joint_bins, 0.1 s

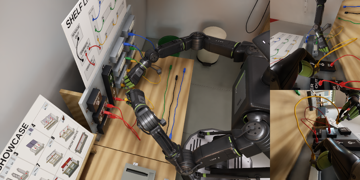R joints 76 28 -78 72 100 -29 -80, 674 -28 97, 72 19 -67, -9 98 17, 15, tips 16 26 124, 15 69 125, 6 43 69, -10 41 62, -22 39 56. L joints 49 20 -7 99 66 -81 -65, 590 144 222, 70 -21 -68, -3 95 -32, 1, tips 15 -35 125, 16 -57 126, 7 -45 62, -10 -43 55, -22 -42 51. Torso joints 347. Base. Camera 365 675 1066, 20 -56 -80, -96 -28 -5

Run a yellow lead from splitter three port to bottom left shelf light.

128 128 128 128 128 128 128 38 128 128 128 128 128 128 128 127 131 128 128 128 128 128 129 128 128 128 128 128 128 128 1 128 128 128 128 128 128 128 128 128 128 128 128 128 128 128 128 128 128 128
